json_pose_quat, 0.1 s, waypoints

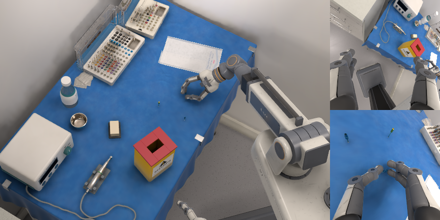R 262 -611 29, 73 -6 -68, 32 -85 41, 8, tips 0 -13 145, 12 13 146, -12 13 146. L 510 -10 350, 32 -44 -84, -32 -88 35, 126, tips 0 75 145, 12 -74 147, -12 -74 147. Camera 734 295 1682, -19 -45 -87, -96 28 7
{"right": {"position": [0.262, -0.611, 0.029], "rotation": [0.134, 0.886, 0.236, 0.376], "gripper": 0.008, "thumb": [0.000, -0.013, 0.145], "index": [0.012, 0.013, 0.146], "middle": [-0.012, 0.013, 0.146]}, "left": {"position": [0.510, -0.010, 0.350], "rotation": [0.209, 0.950, -0.123, 0.195], "gripper": 0.126, "thumb": [0.000, 0.075, 0.145], "index": [0.012, -0.074, 0.147], "middle": [-0.012, -0.074, 0.147]}}

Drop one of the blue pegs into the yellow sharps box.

{"right": {"rotation": [0.132, 0.887, 0.232, 0.377], "gripper": 0.000, "thumb": [0.000, -0.006, 0.145], "index": [0.012, 0.005, 0.147], "middle": [-0.012, 0.006, 0.147]}}
